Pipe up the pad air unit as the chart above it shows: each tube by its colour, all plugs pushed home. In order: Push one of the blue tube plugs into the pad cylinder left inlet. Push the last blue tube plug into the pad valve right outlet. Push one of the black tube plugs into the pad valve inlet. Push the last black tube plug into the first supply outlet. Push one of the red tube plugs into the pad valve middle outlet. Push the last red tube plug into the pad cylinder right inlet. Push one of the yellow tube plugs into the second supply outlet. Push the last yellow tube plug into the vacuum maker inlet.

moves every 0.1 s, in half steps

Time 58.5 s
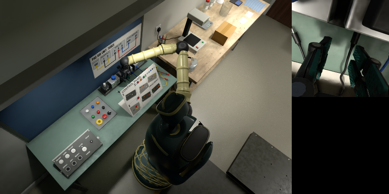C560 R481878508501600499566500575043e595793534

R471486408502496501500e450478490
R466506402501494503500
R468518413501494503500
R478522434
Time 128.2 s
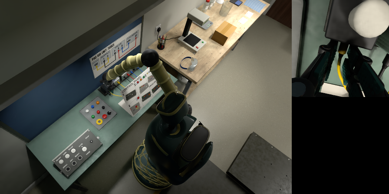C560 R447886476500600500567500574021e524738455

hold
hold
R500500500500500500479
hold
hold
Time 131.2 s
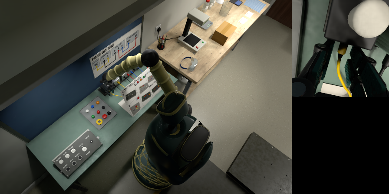C560 R447886477499600501567500574031e524738455

R503490499
R507476494
R511458489
R516436485
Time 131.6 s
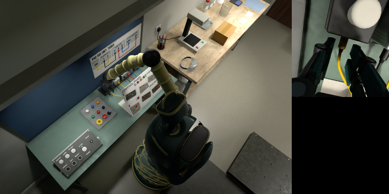C560 R448881476499600501567500574031e527735453

R523414479
R529400475
R532394471
R530400473499500497500
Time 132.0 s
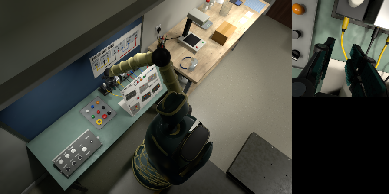C560 R454861471499600501567500574031e542724446

R524414477
R517438483
R510464491e528488493
R504482495e513496500
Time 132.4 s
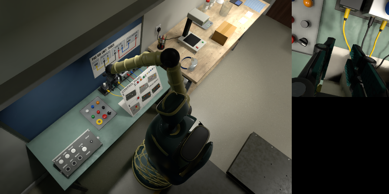C560 R458847467500600501567500574031e552719441

Re504498501
hold
hold
hold
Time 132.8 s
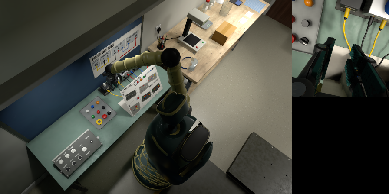C560 R458846467500600501567500574031e553718441

hold
hold
hold
hold
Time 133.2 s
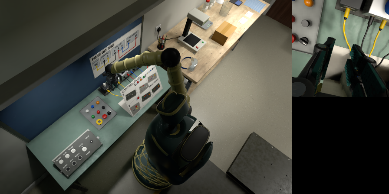C560 R458846467500600500567500574031e553719441

done
